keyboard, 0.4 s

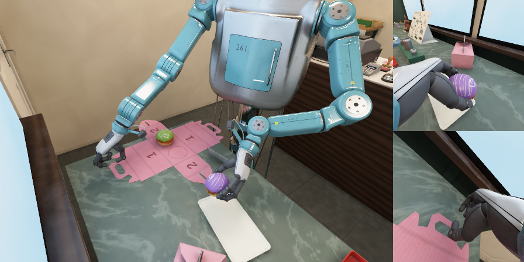R -290 601 610, 0 100 0, -84 0 -55, 17, tips 17 25 106, 17 70 107, 6 44 74. L 83 549 478, -70 71 -12, -16 1 99, 65, tips 15 -7 124, 21 -88 126, 4 -85 126. Base. Camera 641, 2 58 81, 100 -3 0

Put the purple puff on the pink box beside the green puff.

R> x1 L> a46 w80 e13 x2
